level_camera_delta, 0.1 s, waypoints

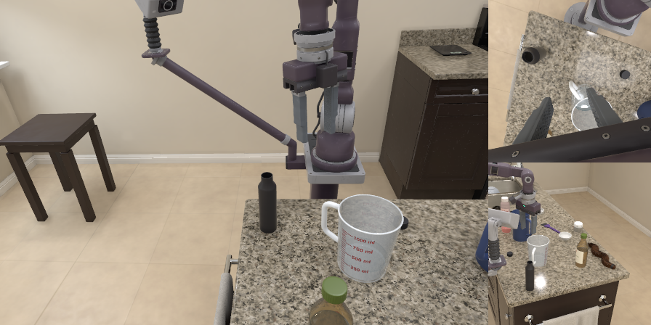R 127 312 624, 6 100 -4, 90 -4 44, 55. Camera 1503, -3 52 86, 100 6 0

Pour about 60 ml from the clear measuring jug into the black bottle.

R509574479493466498500
